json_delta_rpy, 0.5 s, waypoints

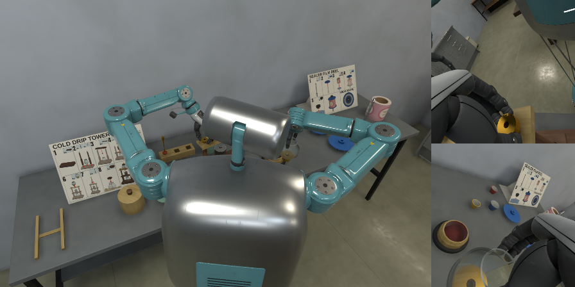R 482 -238 322, 0 0 -100, 92 -38 1, 51, tips 15 12 124, 21 77 126, 5 78 125. L 443 139 328, 0 0 -100, 31 95 0, 22, tips 15 -28 124, 22 -65 125, 4 -64 125. Base. Camera -472 20 1104, 75 6 -65, 9 -100 2

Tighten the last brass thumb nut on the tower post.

{"right": {"position": {"x": -0.1, "y": -0.2, "z": 0.6}, "grip": 0.38, "thumb": {"thumb_x": 0.4, "thumb_y": 13.9, "thumb_z": -1.7}, "index": {"index_x": -1.2, "index_y": -9.1, "index_z": -1.2}, "middle": {"middle_x": -0.4, "middle_y": -5.1, "middle_z": -1.1}}, "left": {"position": {"x": -1.2, "y": -1.2, "z": 0.3}, "rotation": {"roll": 0.3, "pitch": -0.2, "yaw": -61.5}, "grip": 0.07, "thumb": {"thumb_x": 1.1, "thumb_y": -16.7, "thumb_z": -4.9}, "index": {"index_x": -1.4, "index_y": 11.1, "index_z": -3.6}, "middle": {"middle_x": 0.5, "middle_y": 4.0, "middle_z": -1.6}}, "base": {"forward": 0.1, "left": -0.1, "turn_left": 0.0}}
